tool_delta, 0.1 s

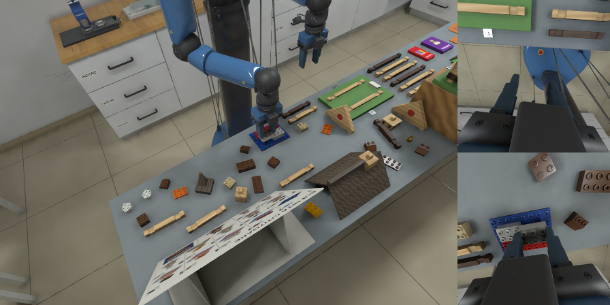R 64 688 595, 0 100 0, -89 0 -46, 41. L 252 599 864, 0 100 0, -92 0 -39, 50. Base. Camera 750, -9 80 59, 99 11 0

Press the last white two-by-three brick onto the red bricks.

R500499513500500499460 L500500500 B500500500
